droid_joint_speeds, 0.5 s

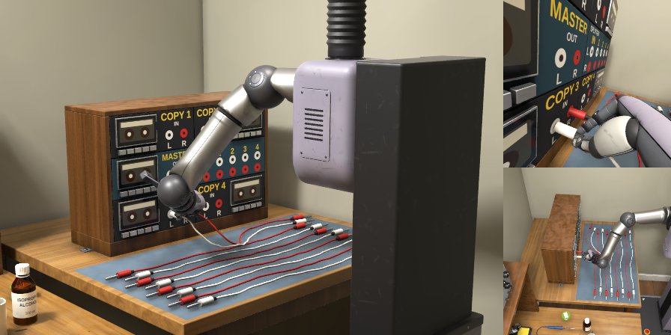R joints 95 -9 29 69 70 80 12, 598 -75 876, 68 -15 -72, 0 -98 21, 0, tips 11 32 105, 13 46 106, 6 37 53, -8 36 47. Torso joints 820. Base. Camera -802 1023 1334, 71 -68 -19, -69 -73 0

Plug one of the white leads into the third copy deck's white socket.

[0.01, 0.00, 0.00, 0.04, 0.00, 0.01, 0.03, 1.00, 0.000, -0.005, 0.003, 0.000, 0.004, 0.004, 0.000, 0.000, 0.000, 0.000, 0.000, 0.002, 0.000, 0.000, 0.000, 0.000]
